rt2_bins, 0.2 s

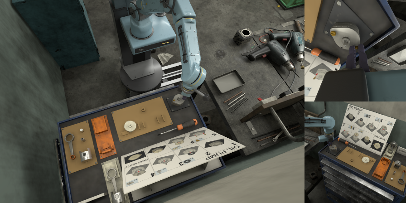R 683 11 46, 3 -1 -100, -78 62 -3, 7. Base. Camera 989 -299 874, -37 17 -91, 35 94 3

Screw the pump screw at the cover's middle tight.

0 133 125 128 127 128 128 255 128 128 128
